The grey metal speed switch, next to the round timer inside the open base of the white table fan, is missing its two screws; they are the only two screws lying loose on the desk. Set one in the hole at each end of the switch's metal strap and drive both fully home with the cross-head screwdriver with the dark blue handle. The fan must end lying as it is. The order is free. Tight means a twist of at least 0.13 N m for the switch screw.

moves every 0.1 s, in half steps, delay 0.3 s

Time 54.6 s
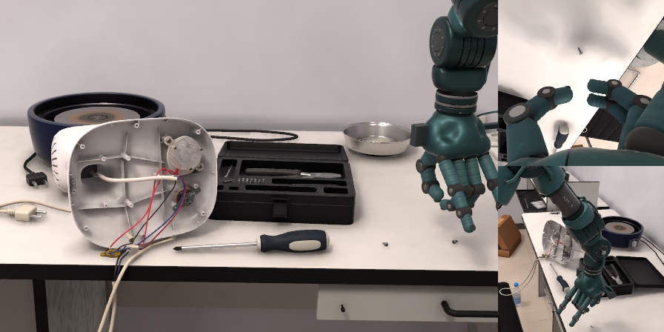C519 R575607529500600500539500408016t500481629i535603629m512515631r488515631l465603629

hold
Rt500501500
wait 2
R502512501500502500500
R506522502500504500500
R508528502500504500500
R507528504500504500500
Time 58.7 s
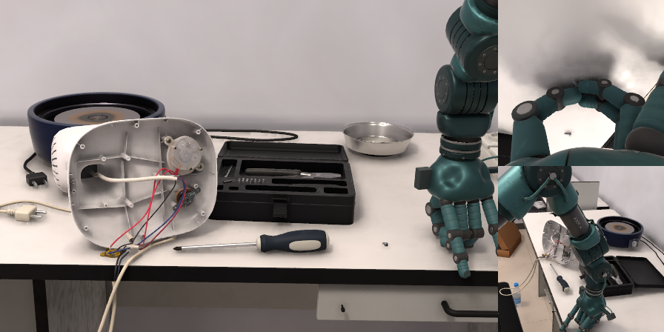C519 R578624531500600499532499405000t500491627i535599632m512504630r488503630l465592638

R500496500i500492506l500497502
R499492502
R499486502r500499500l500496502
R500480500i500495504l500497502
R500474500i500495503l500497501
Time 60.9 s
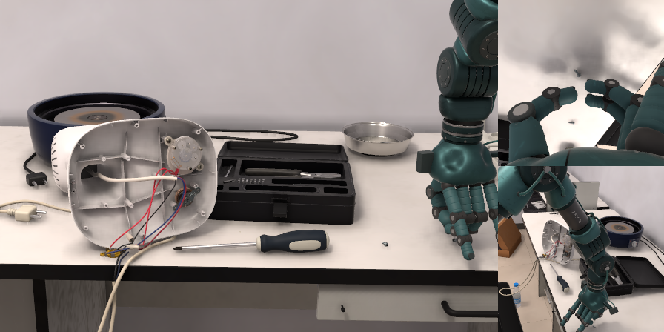C519 R579620533500600500532500405012t500484628i535600631m512514631r488515631l465602630

hold
R500506500i500504496
R500512500
R500514500
R500512500
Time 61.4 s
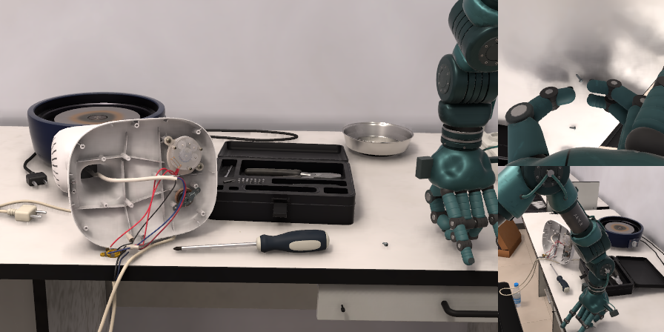C519 R579621533500600500532500405013t500483628i535600632m512515631r488515631l465602629

R500510500
R500508500
R500506500
Ri500505496
hold
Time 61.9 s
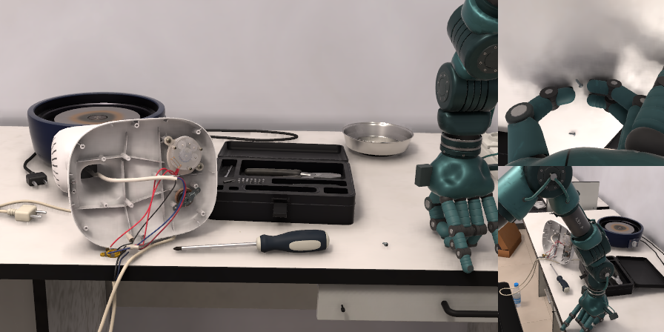C519 R579624533500600500532500405014t500483628i535600631m512515631r488515631l465602629

Ri500502497
Ri500499500
Rt500503500i500499501m500497500r500497500
Rt500505500m500495500r500495500
hold
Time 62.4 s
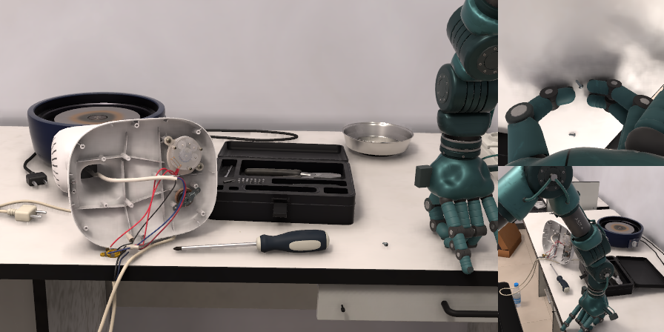C519 R579624533500600500532500405014t500483628i535603629m512515630r488515630l465602629

Rt500504500m500495500r500495500
Rt500503500m500496500r500496500
Rt500503500m500496500r500496500
Rt500504500m500496500r500496500
hold
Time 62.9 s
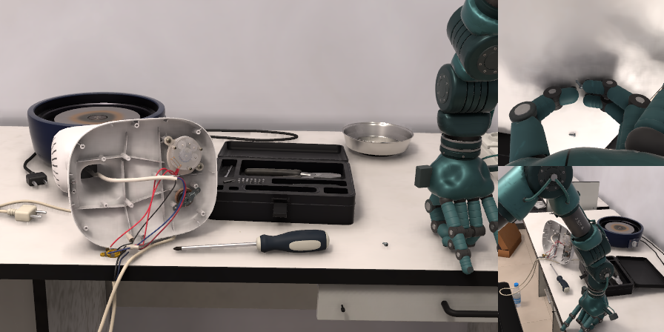C519 R579624533500600500532500405002t500488628i535602629m512509630r488509630l465602629

Rt500499500m500501500r500500501
Rt500500499i500498501m500499499r500500499l500499501
Rt500502499i500494505m500498499r500499499l500495504
Rt500502499i500494505l500494505
Ri500494505l500494505
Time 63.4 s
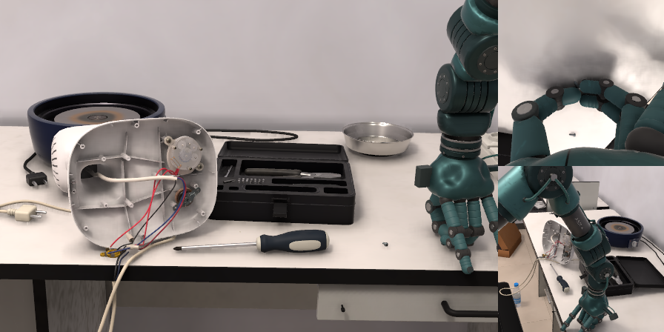C519 R579624533500600500532500405000t500490628i535602630m512507630r488505630l465602629

Rt500502499i500494505r500499500l500494505
Ri500494505m500497499l500494505
Ri500494505
Ri500494505
hold
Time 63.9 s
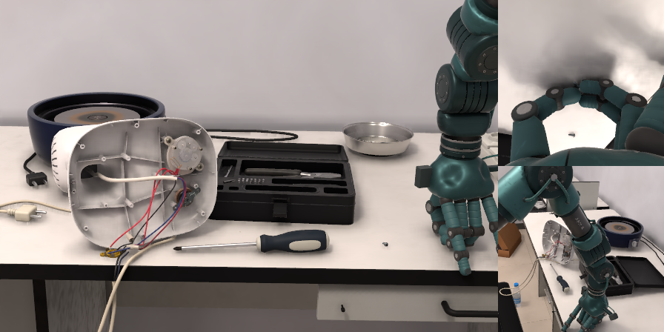C519 R579624533500600500532500405000t500490628i535599632m512506630r488504629l465596635

R499496502
R499492502t500503499i500493505
R499486502
R499480502i500495504r500499500
R499474502i500494504
R500470500
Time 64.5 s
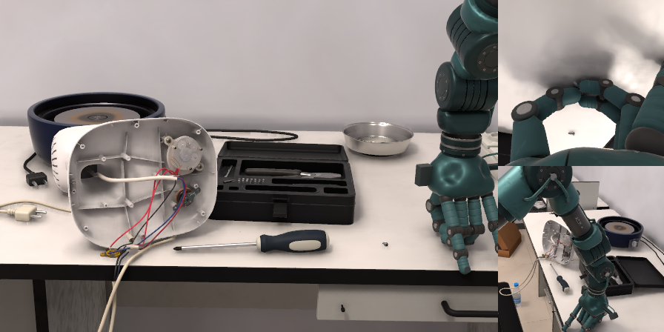C519 R579623533500600499532499405000t500490628i535594636m512506630r488504629l465594637

R500470500i500498501
R500472500i500499501
R500482500i500498501
Ri500499500
Ri500501499
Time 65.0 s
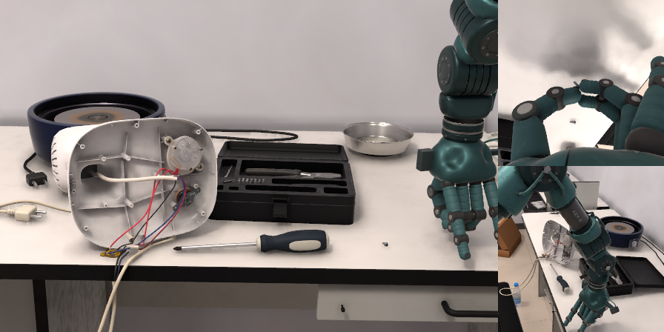C519 R579616533500600500532500405000t500491628i535588640m512506630r488504630l465591638

Ri500499500
Ri500497502
R495498503501496498500
R484494506503492497500
R469490506506486493500
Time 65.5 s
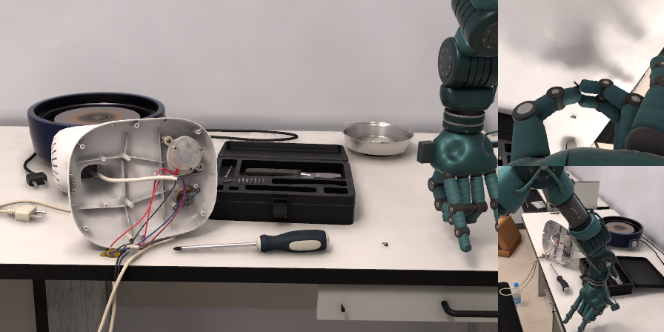C519 R579614533500600500532500405000t500491628i535586641m512506630r488504630l465591638

R457488507508482492500
R448488506510478488500
R445488505510474486500i500501499
R439490504512472487500
R440492500512474487500
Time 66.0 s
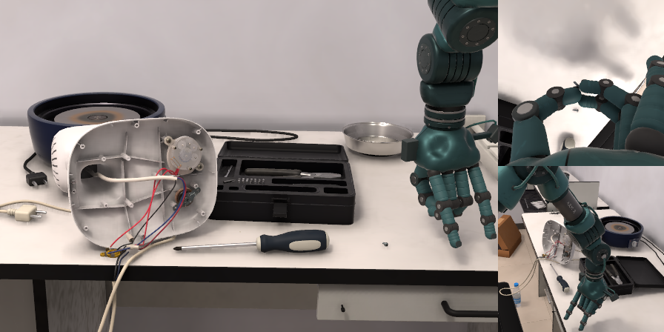C519 R571612535506600506544503410000t500491628i535584643m512506630r488504630l465591638

R441496496510474486500i500498501
R441498496508474486500
R441500496509474484500
R441502494509472484500
R443504495511474484500
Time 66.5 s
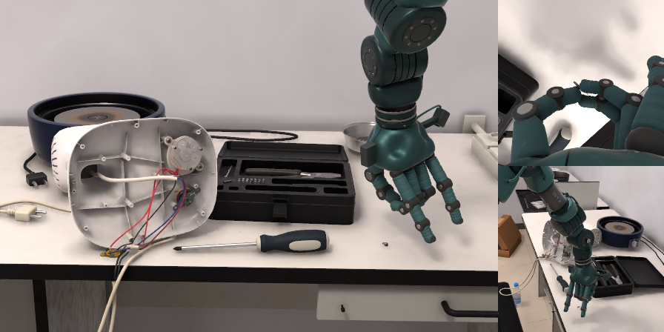C519 R555610535515597518565504424000t500491628i535583643m512506630r488504630l465591638

R445504495511474484500
R447504496511474484500
R445504497511474484500
R445504497511474484500
R447506498511476484500
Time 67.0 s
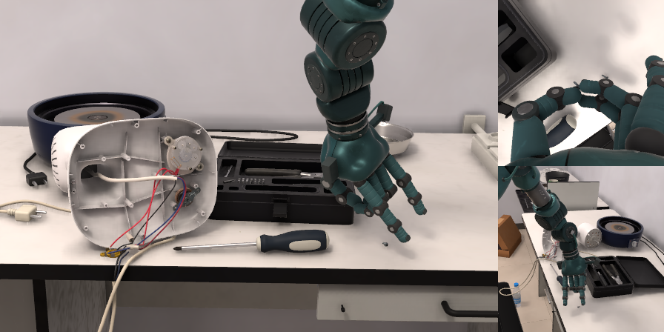C519 R541611534523592531581499442000t500491628i535583643m512506630r488504630l465591638

R447504498513476485500
R444504499513476485500
R444502499513476483500
R447504498515476483500
R445504497515476483500
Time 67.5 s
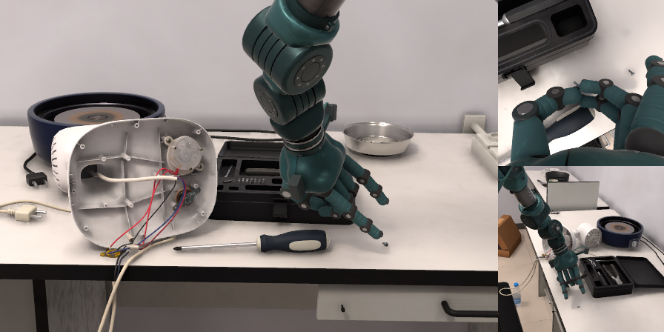C519 R526612534527585545592491461000t500491628i535583643m512506630r488504630l465591638

R445502495515476483500
R446500493515476483500
R444500493514478485500
R444502491514478485500
R445502489515478483500
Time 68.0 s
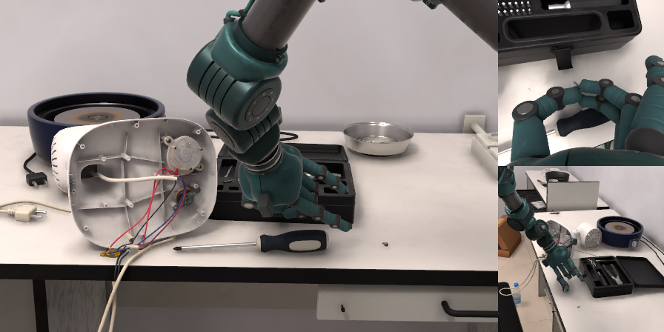C519 R512612533528574561596480480000t500491628i535583643m512506630r488504630l465591638

R447500487515478483500
R450500486514480485500
R456498488512482487500
R464498488509486490500
R475498491508492494500
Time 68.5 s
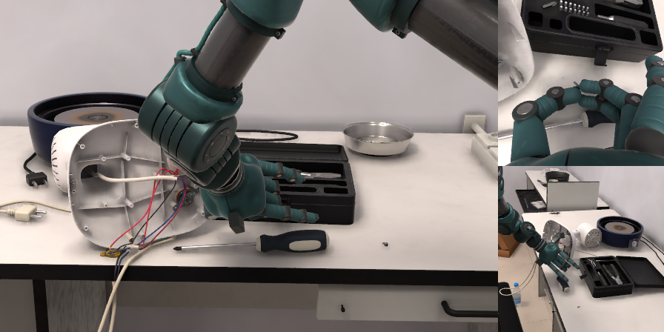C519 R498612531524562575595468496000t500491628i535583643m512506630r488504630l465591638

R488500497505496497500
hold
R500500500
hold
hold
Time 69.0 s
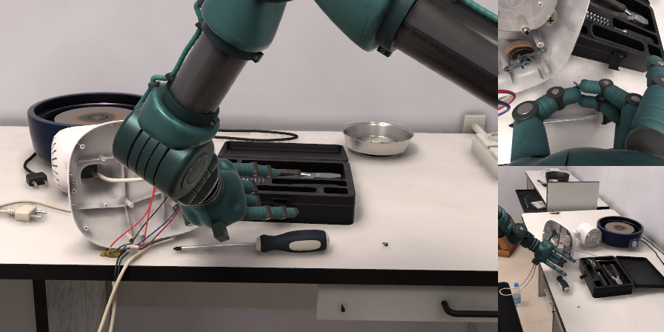C519 R492611529522556580593463501000t500491628i535583643m512506630r488504630l465591638

R497502512
R494504521
R494506528
R493504525
R495502517
R498502506
hold
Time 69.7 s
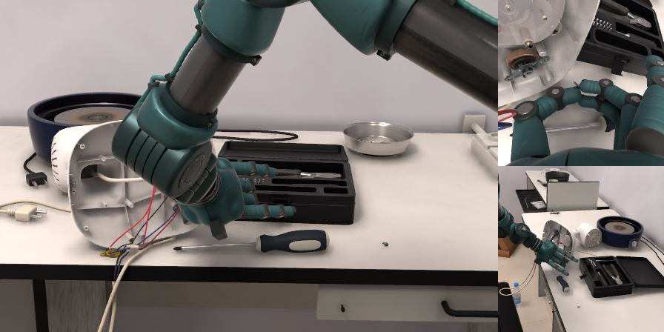C519 R491612534522556580593463500000t500491628i535583643m512506630r488504630l465591638

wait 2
R498498501
R495498505
hold
R498500501
hold
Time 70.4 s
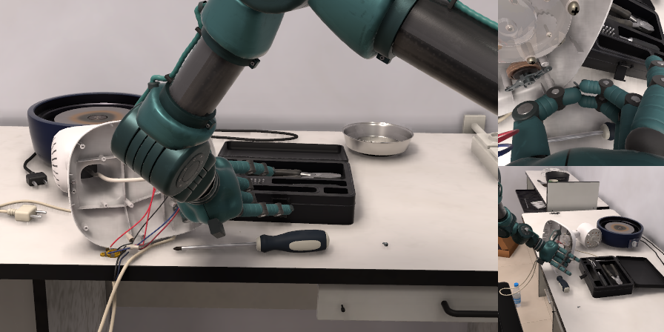C519 R491612535522556580593463501000t500491628i535583643m512506630r488504630l465591638

R496500499
R496500499
R496498499
R496498499
R496498499
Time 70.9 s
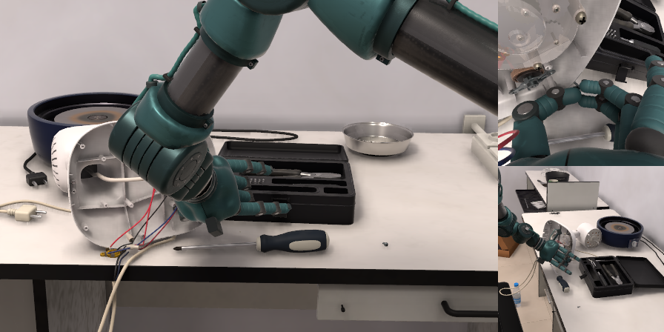C519 R490612536522556580593463501000t500491628i535583643m512506631r488504630l465591638

R496500499
R496500499
R497500497
hold
R498498499
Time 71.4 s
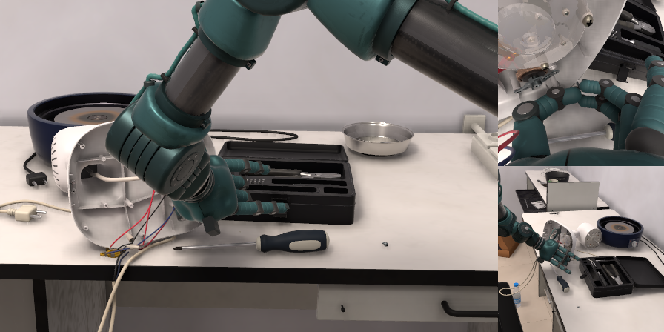C519 R489612535522556580593463501000t500491628i535583643m512506631r488504630l465591638

hold
hold
hold
R501500498
R504500495
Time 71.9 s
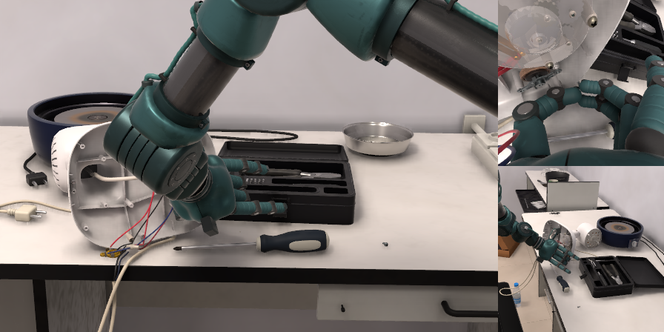C519 R488612535522556580593463501000t500491628i535583643m512506630r488504630l465591638

R504500495
R502500494
R502500494
R504498495
R503498497
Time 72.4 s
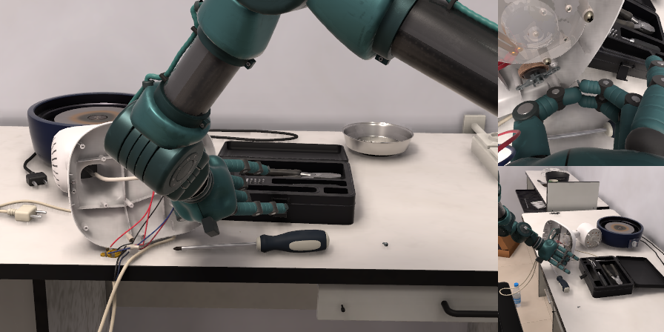C519 R489612534522556580593463501000t500491628i535583643m512506630r488504630l465591638

R501500498
hold
hold
hold
R497496495496498507500
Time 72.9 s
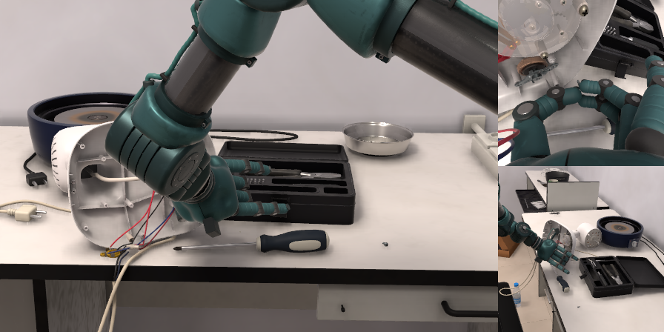C519 R489612533522556580593463501000t500491628i535583643m512506630r488504630l465591638

R492490492491496516500
R488484490488496522500
R486484492487496523500
R483486495487496523500
R482488499488496522500
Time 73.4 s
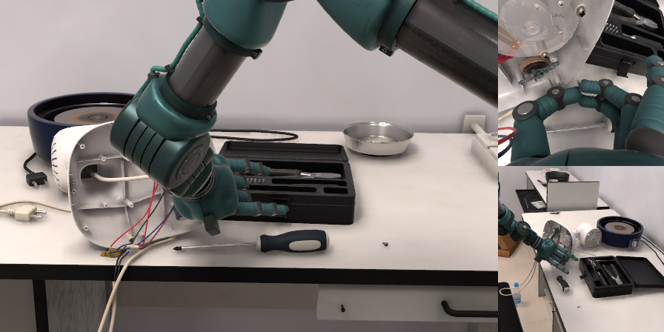C519 R488610532516561578595470503000t500491628i535583643m512506630r488504630l465591638

R484492504491496518500
R486494506492496512500
R490498507496498507500
R493498509
R495500509499500502500
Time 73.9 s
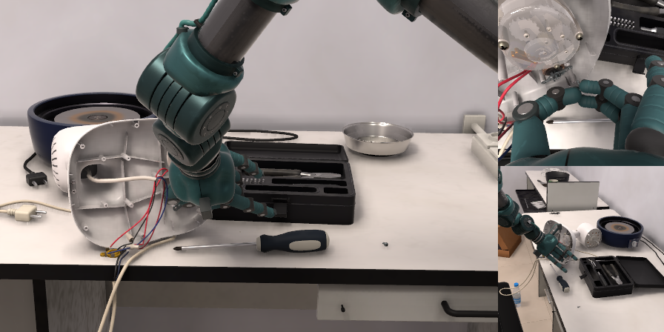C519 R483608532502569572599488509000t500491628i535583643m512506630r488504630l465591638

R498502508
R498502506
hold
hold
hold
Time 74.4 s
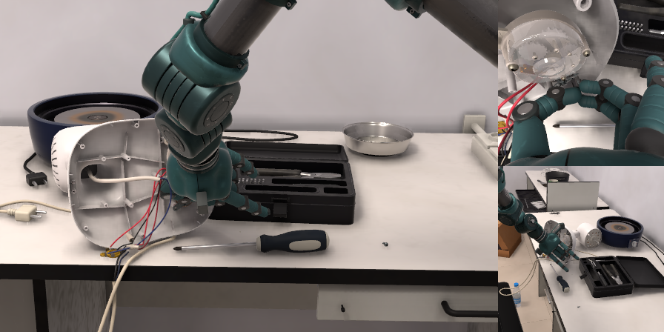C519 R482608534500570571599491509000t500491628i535583643m512506630r488504630l465591638

hold
R498500501
R497500503
hold
R499500504
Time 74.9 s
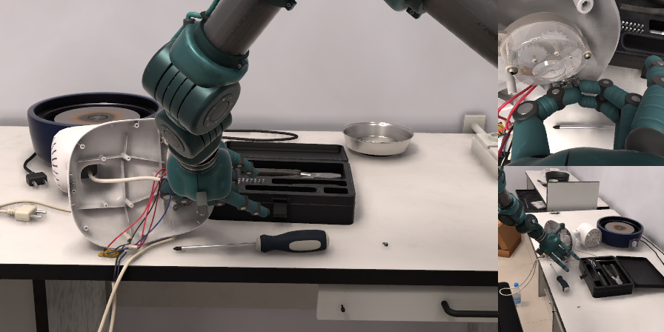C519 R482608534500570571599491509000t500491628i535583643m512506630r488504630l465591638

hold
R499502504
hold
hold
hold
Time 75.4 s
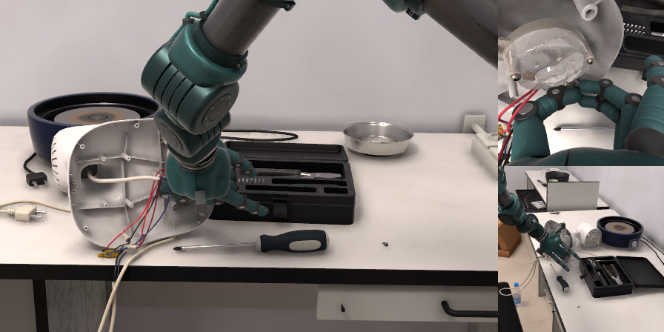C519 R481608535500570571599491509000t500491628i535583643m512506630r488504630l465591638

hold
hold
R498498499
hold
R498496499
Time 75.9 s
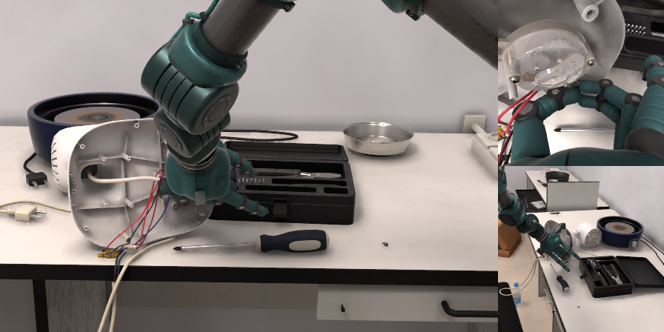C519 R481608535500570571599491509000t500491628i535583643m512506630r488504630l465591638

hold
hold
hold
hold
R499498502
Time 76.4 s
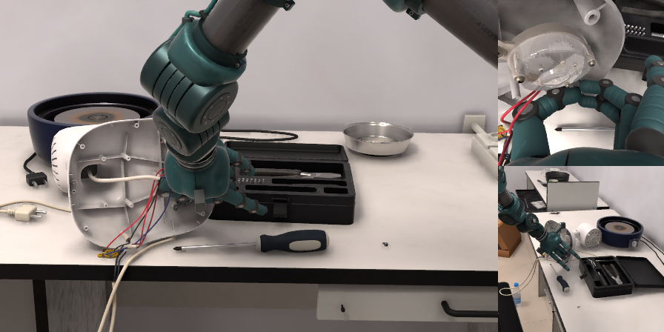C519 R481607535500570571599491509000t500491628i535583643m512506630r488504630l465591638

hold
R498496501
hold
hold
R500498500
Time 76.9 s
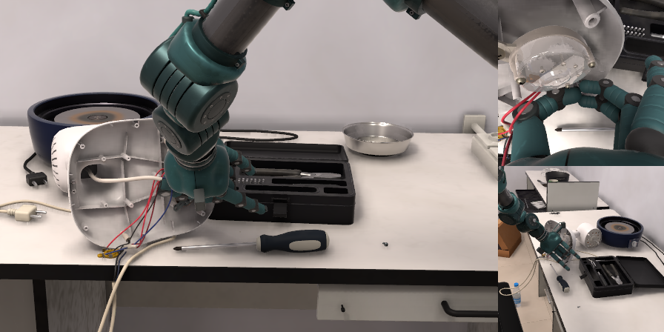C519 R481607535500570571599491509000t500491628i535583643m512506630r488504630l465591638

hold
R498498499
hold
hold
hold
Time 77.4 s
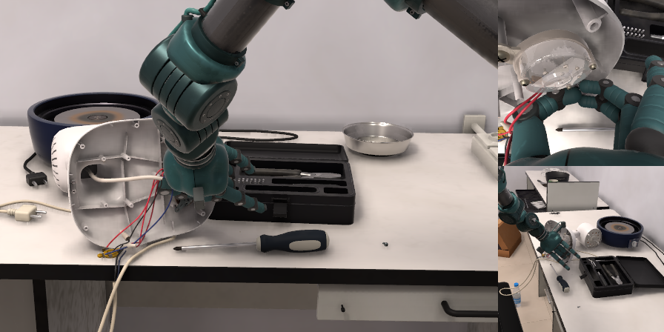C519 R481606535500570571599491509000t500491628i535583643m512506630r488504630l465591638

hold
R500498500496502505500
R500498500495502511500
R502498501494502513500
R501502498494502513500
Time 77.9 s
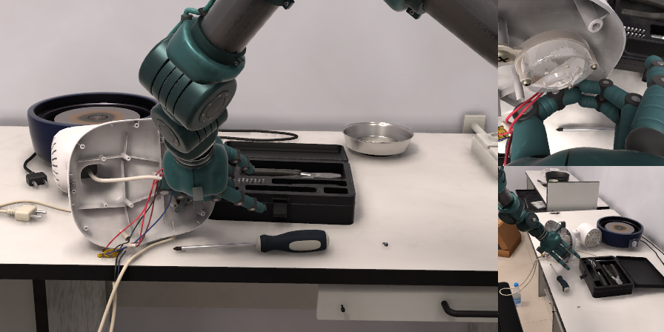C519 R480606535499571570599494508000t500491628i535583643m512506630r488504630l465591638

R501502498494502513500i500500499
R501502498494502513500i500502499m500497499l500501499
R501502498494502513500
R501502498495502511500i500501499
R501502498492502512500i500499500l500498501
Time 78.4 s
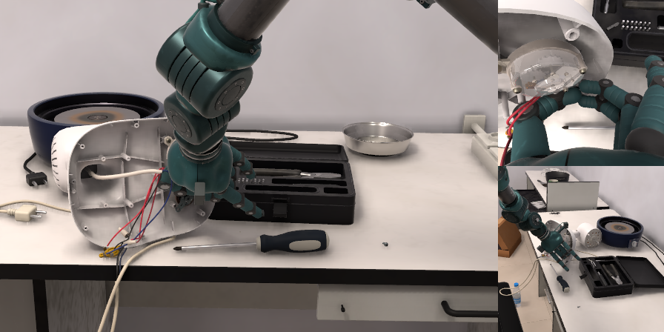C519 R480606535492573567600505507000t500491628i535583643m512506630r488504630l465591639

R501502498492502512500t500503498i500499501m500497499l500496502
Ri500499501l500496503
Rl500495503
hold
Rl500499500
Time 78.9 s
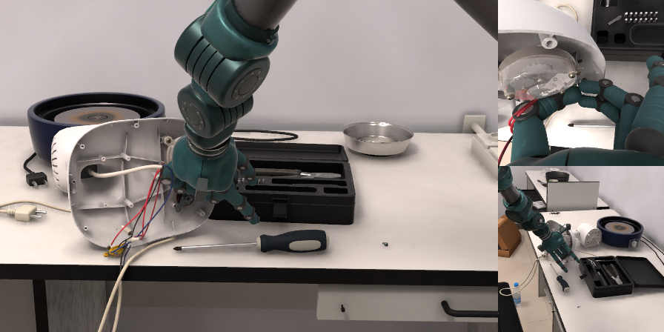C519 R480606535486575564599514505000t500491628i535583643m512506630r488504630l465589640

Rl500499500
Rl500498501
R500502500
hold
hold
R499502502
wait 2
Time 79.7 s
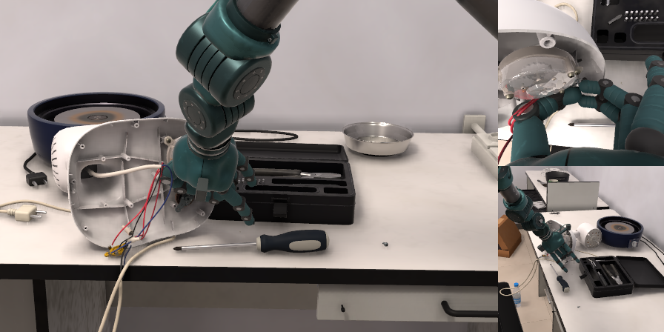C519 R480606535486576564599514505000t500491628i535583643m512506630r488504630l465583643

hold
hold
R499504502
hold
hold
hold
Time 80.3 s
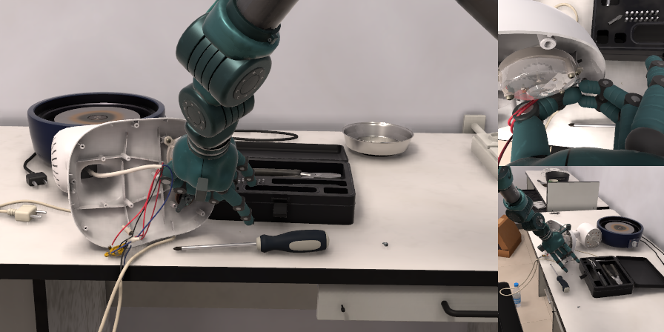C519 R480606535486576564599514505000t500491628i535583643m512506630r488504630l465583643

R500502500t500502499i500501499m500498499l500501499
Rt500498500i500509494m500502500r500504501l500509495
R500502500t500494500i500515490m500506500r500509501l500513491
Rt500493501i500516489m500508501r500510501l500513491
R500498500t500493500i500512491l500511491
Rt500494500l500508493
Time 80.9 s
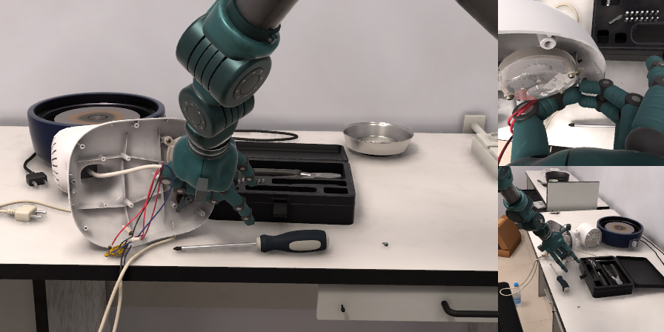C519 R480606535486576564599514505000t500490628i535590638m512508630r488507630l465590639

Rt500495500m500501500l500505496
Ri500502499
Rt500497501
Rt500497501
hold
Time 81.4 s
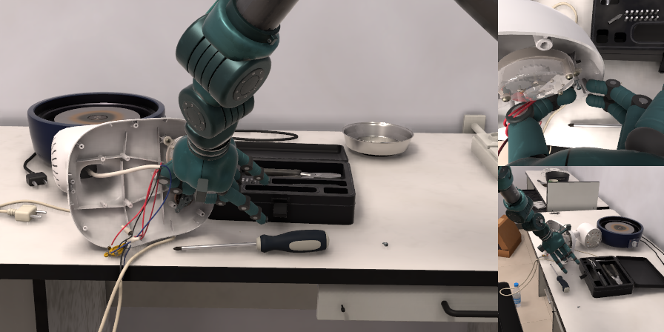C519 R480606535486576564599514505012t500484628i535602630m512514631r488514631l465602629

R501498498502500499500t500497501m500502500r500501500
R502498494503498497500
R503498490504498493500
R505498491505498489500t500498500
R505500489506498485500t500499500
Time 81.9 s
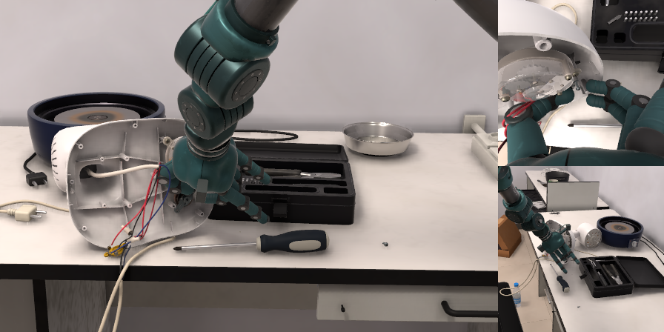C519 R480606535487575565599513505015t500482629i535603629m512514630r488515631l465603629

R508500488508496479500
R508500488508496477500
R507500490510498480500t500501500
R506500493506498487500
Rt500502500
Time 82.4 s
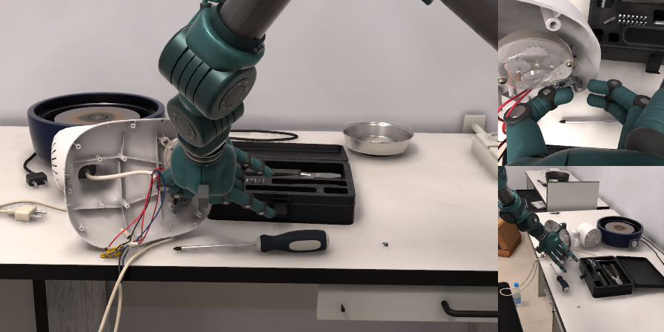C519 R482606532496572569600498508016t500481629i535603629m512515631r488515631l465603629

R500500500501500498500
hold
hold
hold
R523500492
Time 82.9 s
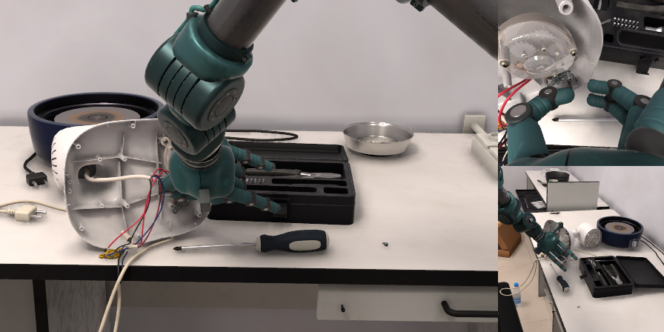C519 R483606531500571571599491509014t500483628i535603629m512515631r488515631l465603629

R548498484
R571494476
R582494475496504499500
R593506495484512500500
R598520519471520500500
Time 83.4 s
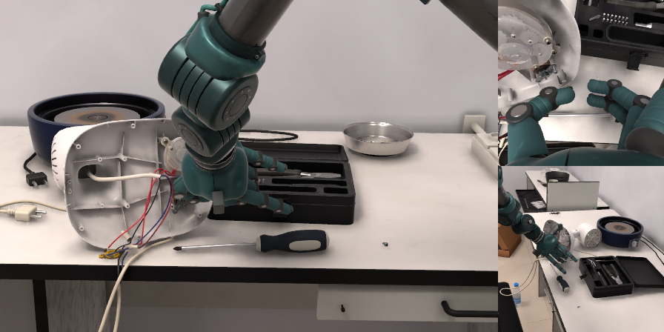C519 R492605528500570571599491509014t500483628i535603629m512515631r488515631l465603629

R601524526462524502500
R602520522460524503500
R600512513459522505500
R598508506459520507500
R596500500458518509500
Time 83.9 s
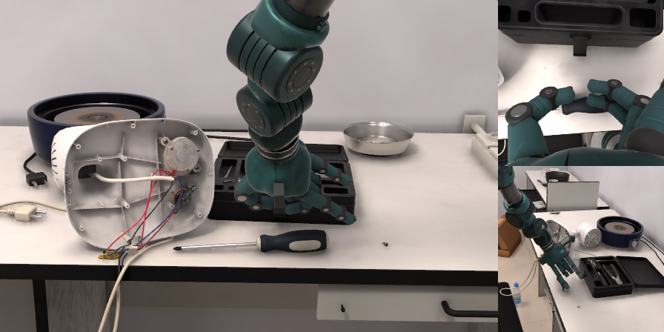C519 R517610530509586551600493495014t500483628i535603629m512515631r488515631l465603629

R595494495460516510500
R590488490461512512500
R582484488463510513500
R568482488470506510500
R551482489479504509500
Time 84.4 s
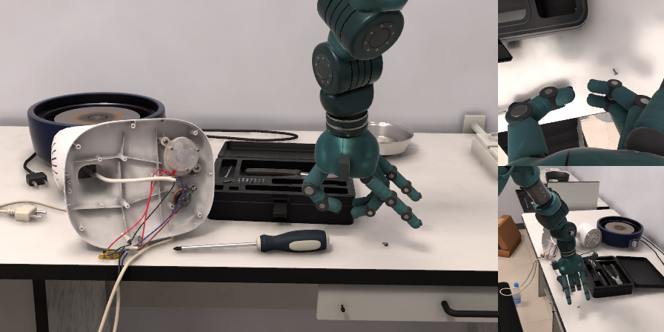C519 R542610529506598517598497481014t500483628i535603629m512515631r488515631l465603629

R527490493488502505500
hold
hold
hold
R500514500500502500500
